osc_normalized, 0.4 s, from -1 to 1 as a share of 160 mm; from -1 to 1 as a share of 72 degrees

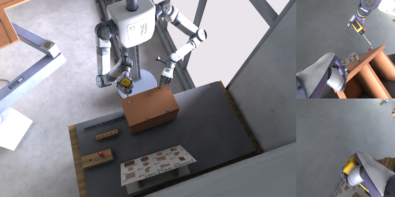R 570 -258 456, 97 23 8, 21 -96 17, 0, tips 23 50 101, 20 49 118, 5 30 86, -8 26 86, -23 38 100. L 516 -36 224, 50 -61 -61, -46 41 -79, 0, tips 21 -44 80, 17 -49 125, 6 -44 74, -10 -40 66, -22 -38 59. Base. Camera 1052 -410 1412, -38 20 -90, 46 89 0

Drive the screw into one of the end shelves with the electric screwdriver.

[0.005, 0.000, -0.038, 0.001, -0.006, 0.000, 1.00, 0.000, 0.000, 0.000, 0.000, 0.000, 0.000, 0.000, 0.000, 0.000, 0.000, 0.000, 0.000, 0.000, 0.000, 0.000, 0.000, 0.000, 0.000, 0.000, 0.000, 0.000, 1.00, 0.000, 0.000, 0.000, -0.001, 0.003, -0.001, 0.000, 0.000, 0.000, 0.000, 0.000, 0.000, 0.000, 0.000, 0.000, 0.000, 0.000, 0.000]
